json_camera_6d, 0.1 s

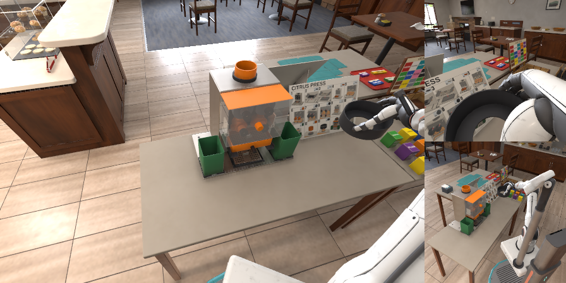R 646 -103 838, -28 15 95, 77 -55 32, 136, tips 21 -28 168, 30 163 168, 6 160 173, -18 156 170, -40 152 142. Base. Camera 827, 0 -67 -74
{"arm": {"position": [0.646, -0.103, 0.838], "rotation": [-0.569, -0.822, -0.036, 0.773, -0.549, 0.317], "gripper": 0.136, "thumb": [0.021, -0.028, 0.168], "index": [0.030, 0.163, 0.168], "middle": [0.006, 0.160, 0.173], "ring": [-0.018, 0.156, 0.170], "little": [-0.040, 0.152, 0.142]}, "base": [0.000, 0.000, 0.000]}

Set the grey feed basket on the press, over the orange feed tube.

{"arm": {"position": [0.598, -0.146, 0.811], "rotation": [-0.613, -0.786, -0.080, 0.732, -0.603, 0.319], "gripper": 0.136, "thumb": [0.019, -0.003, 0.174], "index": [0.030, 0.146, 0.173], "middle": [0.006, 0.146, 0.175], "ring": [-0.017, 0.150, 0.171], "little": [-0.040, 0.152, 0.142]}, "base": [0.000, 0.000, 0.000]}
